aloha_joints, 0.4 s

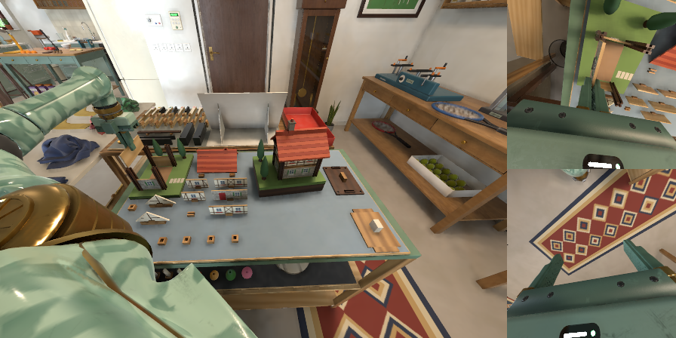R joints 50 133 -50 131 -90 84 -128, 230 -489 244, 1 -1 -100, 95 33 0, 110. L joints 106 105 -91 74 126 -119 -128, 251 722 188, 0 0 -100, 67 -74 0, 3. Torso joints 315. Base. Head 39 42. Camera 139 53 538, 58 47 -67, 63 -77 0
[1.855, 1.826, -1.586, 1.293, 2.205, -2.078, -2.232, 0.03, 0.879, 2.327, -0.880, 2.286, -1.575, 1.470, -2.242, 1.00, 0.315, 0.000, 0.000, 0.000, 0.686, 0.732]

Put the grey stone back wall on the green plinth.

[1.919, 1.828, -1.643, 1.293, 2.188, -2.076, -2.235, 0.00, 0.879, 2.328, -0.880, 2.287, -1.575, 1.470, -2.242, 1.00, 0.315, 0.000, 0.000, 0.000, 0.686, 0.732]
